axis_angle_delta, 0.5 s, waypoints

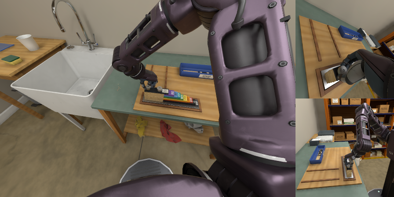R 467 -77 958, 0 0 -100, 30 -95 0, 19, tips 12 23 104, 20 54 105, 5 55 105, -9 36 47, -18 35 43. Base. Camera 126 -13 1304, 61 -11 -79, -18 -98 0

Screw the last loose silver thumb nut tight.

position: 0.0 -0.1 0.1; rotation: -0.02 0.00 -1.00 4.5; gripper: 0.4; thumb: 0.1 1.5 -0.4; index: -0.1 -0.6 -0.2; middle: 0.0 -0.6 -0.2; ring: 0.0 0.0 0.0; little: 0.1 -0.1 0.1
base: 0.0 0.0 0.0
